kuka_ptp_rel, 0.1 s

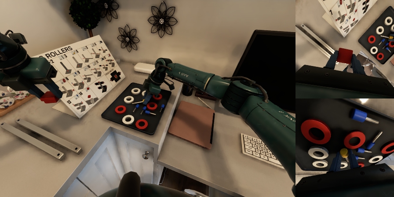R joints 78 18 -79 58 -84 75 126, 594 -54 26, 1 40 -91, -100 1 -1, 23. L joints 109 61 -87 116 -87 94 55, 442 256 211, 29 0 -96, 0 -100 0, 41. Torso joints 419. Base. Head -7 40. Camera 114 -10 442, 76 -9 -64, -12 -99 0

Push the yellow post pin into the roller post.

R: GRIP(0.0)
L: GRIP(31.3)
